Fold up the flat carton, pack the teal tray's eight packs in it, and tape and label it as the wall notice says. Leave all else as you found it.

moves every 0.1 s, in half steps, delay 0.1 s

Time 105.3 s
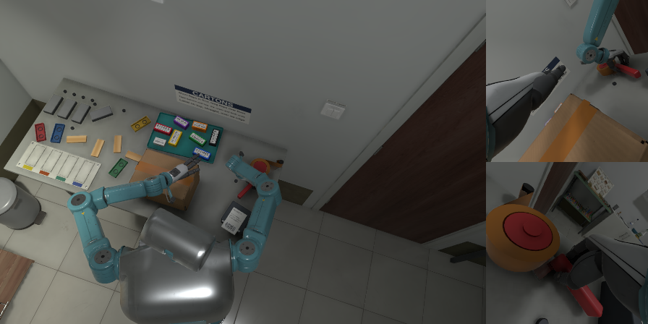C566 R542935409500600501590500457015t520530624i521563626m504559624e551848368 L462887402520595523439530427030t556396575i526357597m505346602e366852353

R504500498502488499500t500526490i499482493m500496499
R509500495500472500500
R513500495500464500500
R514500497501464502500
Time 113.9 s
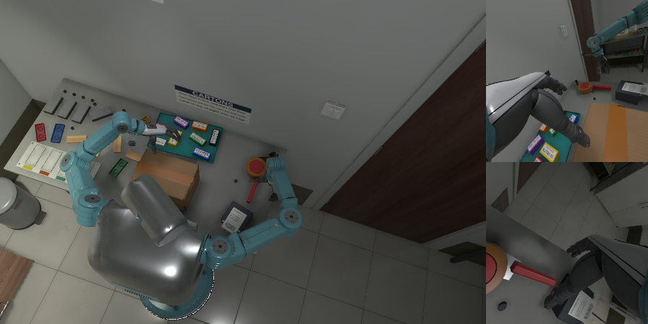C566 R554908394445583507565548442096t515488623i521605624m504606625e566837335 L439858426534588468412519456096t515512623i521394624m505394625e348856398

R483478499502518535500 L395538514495518475500
R482478500503518534500 L397546508498516475500
R482476500505518535500 L399552502502514476500
R481478497505518535500 L403560495506516477500
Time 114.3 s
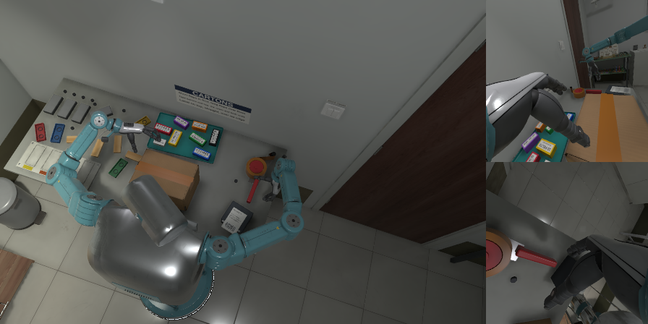C566 R549903394428567517543563435096t515488623i522606624m504606625e568838332 L416866429546579460412534466096t515512623i521394624m505394625e336860386

R480478496503520534500 L409568487509516479500
R478476498503520534500 L420578481514516480500
R477476499503520534500 L428586477517518480500
R477476499502522533500 L438594475519522480500
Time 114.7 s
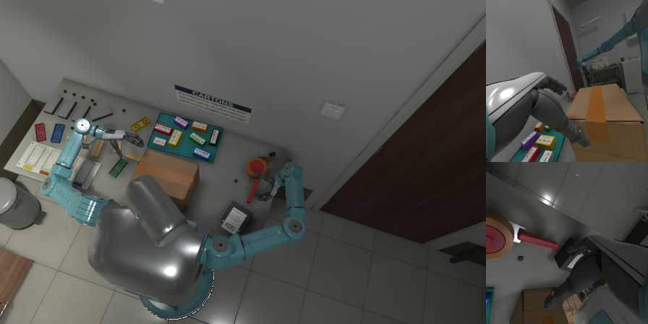C566 R545897395417546530516573433096t515488623i522606624m504606625e569839327 L397879427555574461417550478096t515512623i521394624m505394625e332864376

R474476500502524533500 L448598475524524481500
R473476501502524533500 L458600476524524481500
R472476500502522533500 L465594479521522484500
R474476500502522533500 L480560486515514492500
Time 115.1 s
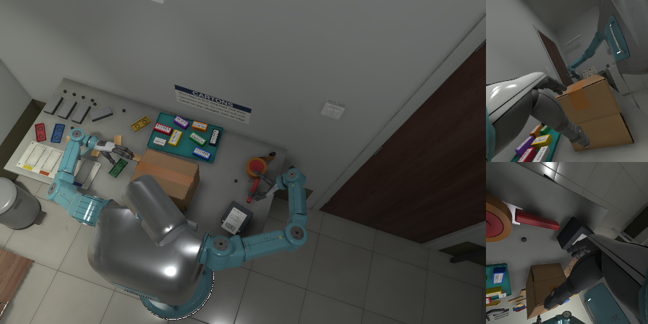C566 R539891395414525545487574434096t515488623i522606624m504606625e570841321 L385898422561571464424565499096t515512623i521394624m505394625e337871374

R474476500502524533500 L495524493
R474476500501526530500 L503506497502504501500
R473478501500526528500
R472480503499524530500
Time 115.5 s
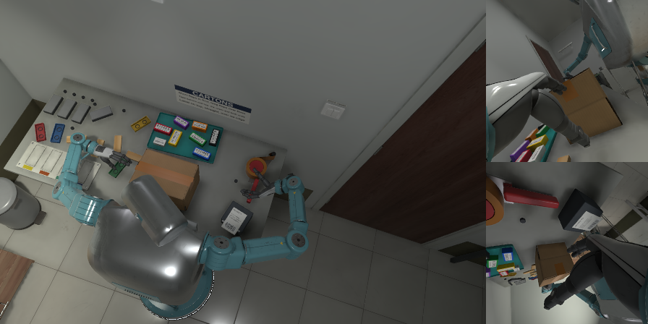C566 R534885396420506560459568440096t515488623i522606624m504606625e571843314 L383906420562570465427568508096t515512623i521394624m505394625e340873376

R472480503497524532500
R472480503496526530500
R472480503495526527500
R473482504495526527500
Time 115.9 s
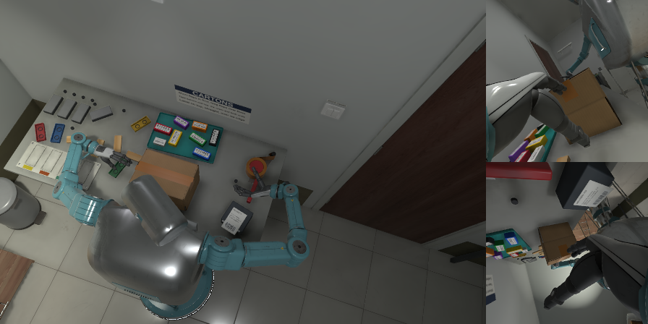C566 R528880397434491574435555448096t515488623i522606624m504606625e572843307 L383906420562570465427568509096t515512623i521394624m505394625e340873376

R473482504497528529500
R475484505494528529500
R475484505493526528500
R476486506491526526500e500498484
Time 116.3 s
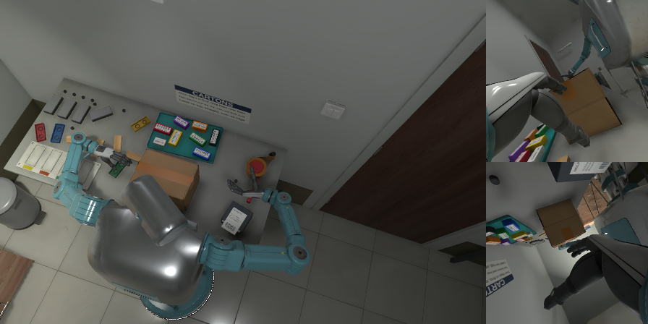C566 R523875399453482586416538462096t515488623i522606624m504606625e572843301 L383906420562570465427568509096t515512623i521394624m505394625e340873376

R478488508490526528500
R480488509488526527500
R481488510488526527500
R481490510488526527500
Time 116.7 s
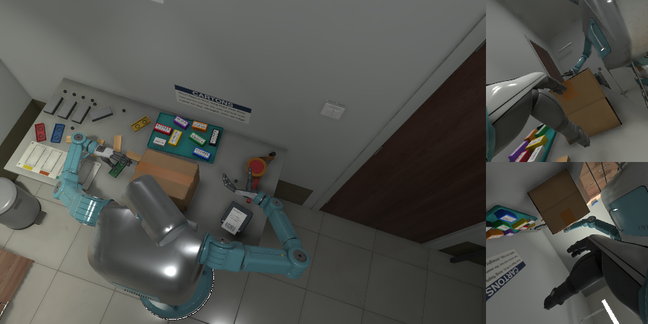C566 R519873401474482595404517477096t515488623i522606624m504606625e571844298 L383906420562570465427568509096t515512623i521394624m505394625e340873376

R481492510485526527500
R484494513484524526500
R488496511484522523500
R494498508490514515500
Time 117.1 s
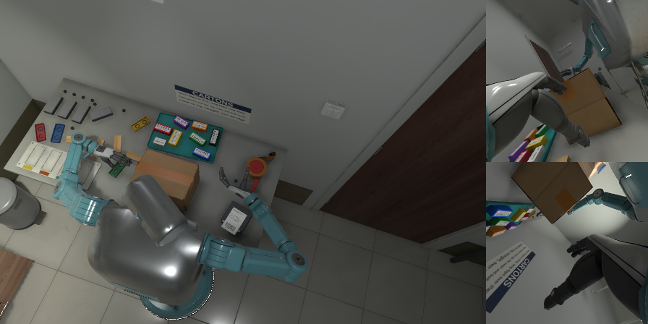C566 R516871403496489599400497495096t515488623i522606624m504606625e570848295 L383906420562570465427568509096t515512623i521394624m505394625e340873376

hold
hold
hold
hold
hold
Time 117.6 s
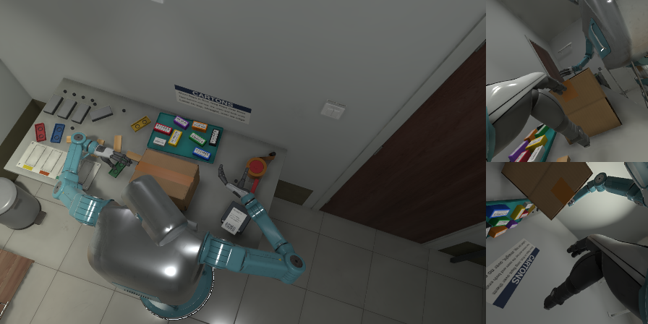C566 R516871404502494600400490502096t515488623i522606624m504606625e568851294 L383906420562570465427568509096t515512623i521394624m505394625e340873376

hold
R501500498
hold
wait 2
R496498507491510511500
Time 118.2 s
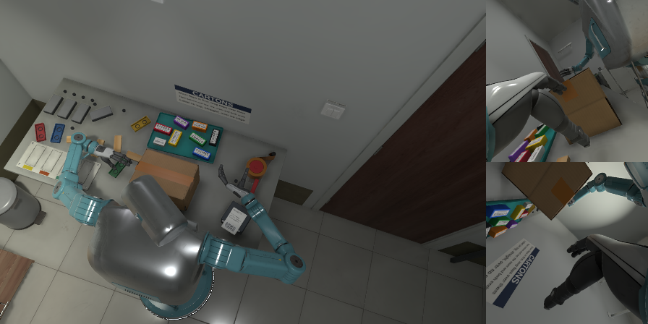C566 R516871404502494600400490502096t515488623i522606624m504606625e569851294 L383906420562570465427568509096t515512623i521394624m505394625e340873376

R493498515483520520500
R492500516480522525500
R493502518478522523500
R497504516478522523500
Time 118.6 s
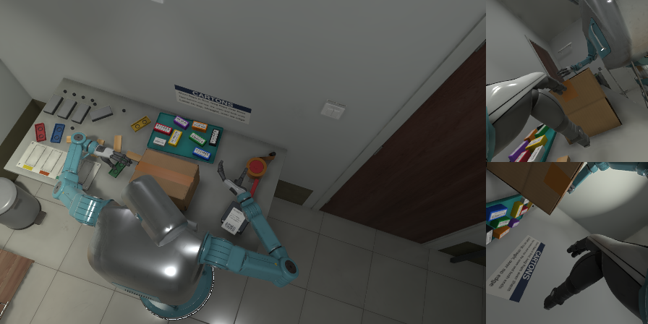C566 R515871408517509598405476519096t515488623i522606624m504606625e559867290 L383906420562570465427568509096t515512623i521394624m505394625e340873376

R501506514475520524500
R506506518475520524500
R507508519474520522500
R507510519472518524500
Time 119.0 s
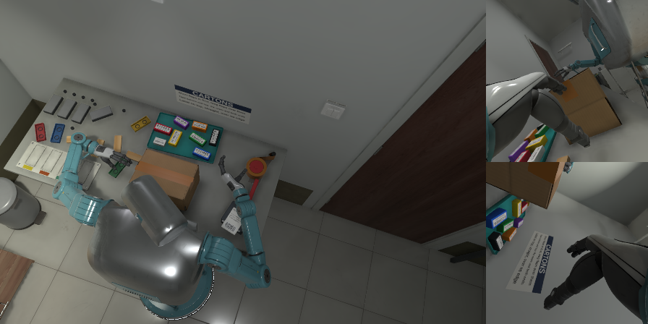C566 R516873410527528592413466535096t515488623i522606624m504606625e541884290 L383906420562570465427568509096t515512623i521394624m505394625e340873376

R510512519472516524500
R512512517471516523500
R512512517471514523500e461518553
R510510513471512523500
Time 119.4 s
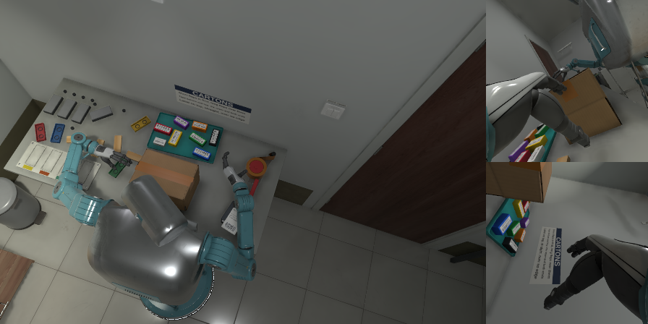C566 R519877414530553579426461554096t515488623i522606624m504606625e525893302 L383906420562570465427568509096t515512623i521394624m505394625e340873376

R508510509470510524500
R499508502470506524500
R489508494471502525500
R479506485473496527500
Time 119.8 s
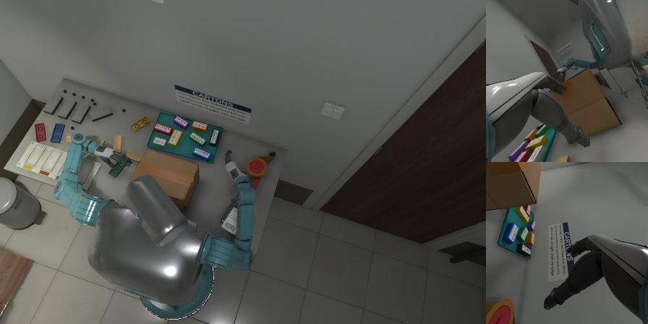C566 R519880414524572566435462565096t515488623i522606624m504606625e524894309 L383906420562570465427568509096t515512623i521394624m505394625e340873376

R468506476474490528500
R457508470477484528500
R452510468480478527500e498500499
R452514468483476527500e495502493
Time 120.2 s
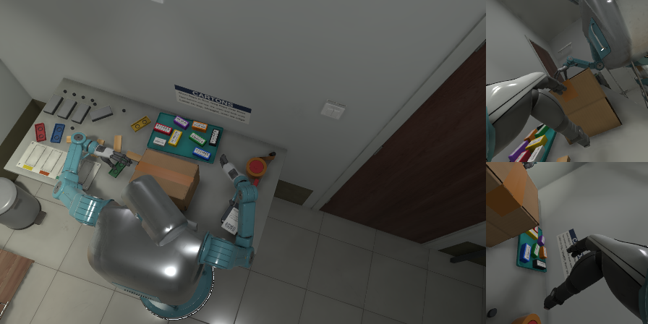C566 R511882408503585552437461567096t515488623i522606624m504606625e525893313 L383906420562570465427568509096t515512623i521394624m505394625e340873376

R454520467485474527500e496504489
R457526467487474525500
R460528470487472525500
R465532471487472525500
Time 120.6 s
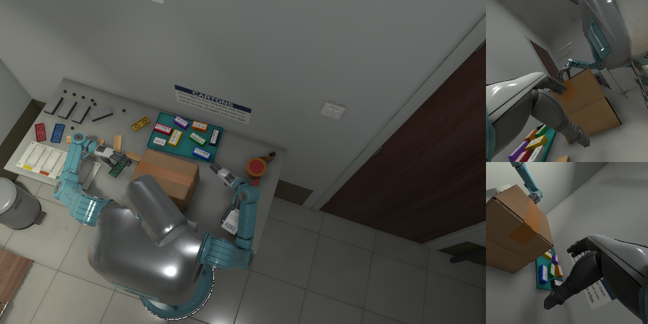C566 R500886401477588541433455559096t515488623i522606624m504606625e524893311 L383906420562570465427568509096t515512623i521394624m505394625e340873376

R469536472488472527500
R473540473488472527500
R478542474491472526500
R483546473491474526500
